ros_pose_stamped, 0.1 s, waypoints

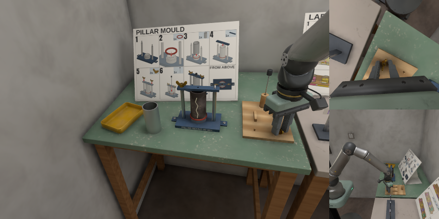R 546 62 24, 0 0 -100, -56 83 0, 24. Camera 8 213 460, 77 30 -57, 29 -95 -11
pose: {position: {x: 0.5459, y: 0.0617, z: 0.0245}, orientation: {x: 0.291, y: -0.957, z: 0.001, w: 0.000}}
gripper: {position: 0.0235}

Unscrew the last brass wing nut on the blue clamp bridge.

pose: {position: {x: 0.5454, y: 0.0652, z: 0.0543}, orientation: {x: 0.296, y: -0.955, z: -0.002, w: -0.002}}
